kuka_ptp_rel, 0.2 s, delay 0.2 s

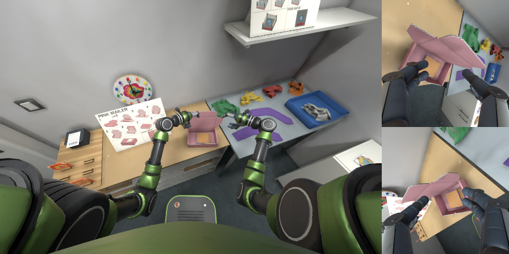R joints 23 8 100 79 -83 100, 596 -228 1017, 45 50 -74, -31 -69 -65, 65, tips 0 -42 146, 12 40 147, -12 40 147. L joints -13 3 111 51 -55 123, 586 -7 1032, 45 -41 -79, 37 -72 59, 65, tips 0 42 145, 12 -41 147, -12 -40 147. Torso joints 693. Base. Camera 104 0 1686, 55 1 -83, 1 -100 0

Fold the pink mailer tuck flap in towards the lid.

R: PTP_REL {A1 -3.31, A2 -0.69, A3 0.39, A4 -2.05, A5 8.02, A6 4.76}
R: GRIP(65.5)
L: PTP_REL {A1 -0.10, A2 -0.39, A3 -1.86, A4 -1.23, A5 7.47, A6 4.36}
L: GRIP(65.4)
